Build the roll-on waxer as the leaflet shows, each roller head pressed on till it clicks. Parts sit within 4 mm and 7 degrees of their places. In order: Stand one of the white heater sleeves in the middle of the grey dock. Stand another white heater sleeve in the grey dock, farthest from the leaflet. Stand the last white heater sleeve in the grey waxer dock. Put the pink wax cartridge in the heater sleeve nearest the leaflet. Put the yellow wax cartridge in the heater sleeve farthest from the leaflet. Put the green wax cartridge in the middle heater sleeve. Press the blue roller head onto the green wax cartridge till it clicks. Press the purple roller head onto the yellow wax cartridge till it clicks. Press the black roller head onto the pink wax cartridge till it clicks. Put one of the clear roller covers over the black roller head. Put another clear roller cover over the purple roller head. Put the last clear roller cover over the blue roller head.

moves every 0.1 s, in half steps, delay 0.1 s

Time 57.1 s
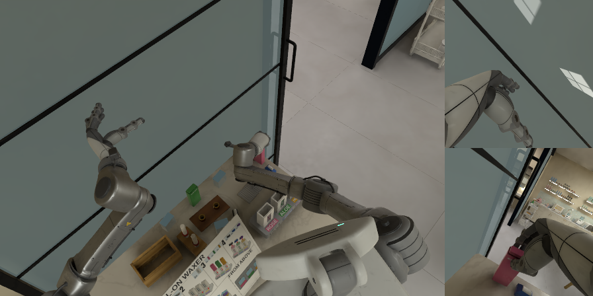C554 R514825487505595531565474571021t515531634i526569635m507569635r489545563e558766393 L417673411534508594594501465104t509510633i525388635m507387635r489387631e385726302

R503482497500498500500t501514496
R503456497500494500500t501514496r500501498
R504434489500486500500t501514496r500501499
R506426475499472502500t501514496
R506428460499464502500t501514496e589514503
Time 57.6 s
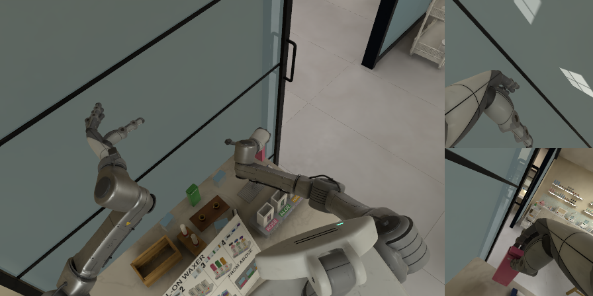C554 R513815485502595531559474576021t515531634i526569635m507568635r489546560e564767393 L417673411534508593594501465104t509510633i525388635m507387635r489387631e385726302

R507430450500462500500t501514496m499494498e590510501
R507436445500460500500t501514496e582506498
R506440441500460500500t501514496e577504495
R504444439499460502500t501514496e573498493
R505446437497460501500t501514496e571494495
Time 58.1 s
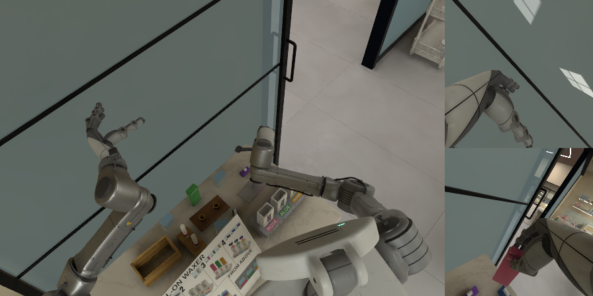C554 R514798472491595530530474592021t515531634i526569635m507568635r489547560e588771392 L418673411534508593594501465104t509510633i525388635m507387635r489387631e385726302

R506448435497460501500t501514496e566490496
R507452431500460500500t501514496e564490495
R506460428499462502500t501514496e563488494
R504468426497462501500t501514496e561486494
R505474422497460501500t501514496e561484492
